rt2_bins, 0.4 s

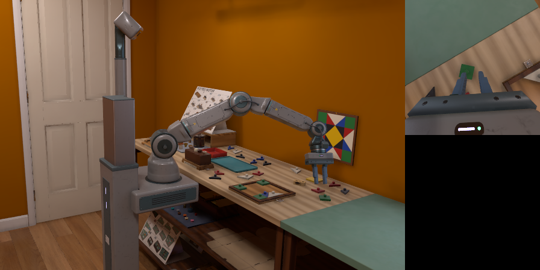R 583 -441 76, -17 -35 -92, -90 43 1, 28. Base. Camera -696 -1499 604, 53 82 -21, 85 -53 2

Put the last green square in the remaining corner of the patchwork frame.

0 137 123 114 127 128 135 191 128 128 128
